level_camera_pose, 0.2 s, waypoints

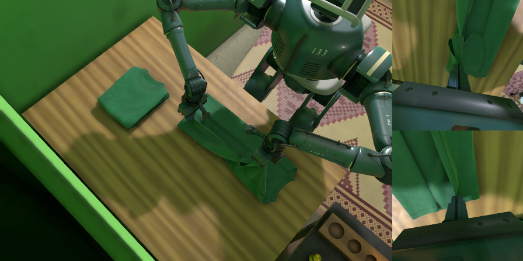R 15 1270 633, -6 100 -5, -69 -8 -72, 2. L 252 1137 400, -7 99 -7, 74 10 66, 2. Base. Camera 1304, 3 91 41, 100 -3 0
R504817408494600495431492428002 L563784350493599493574510566002 B500500500

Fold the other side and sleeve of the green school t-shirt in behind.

R502817408494600493431491429000 L566787353491599491575513565000
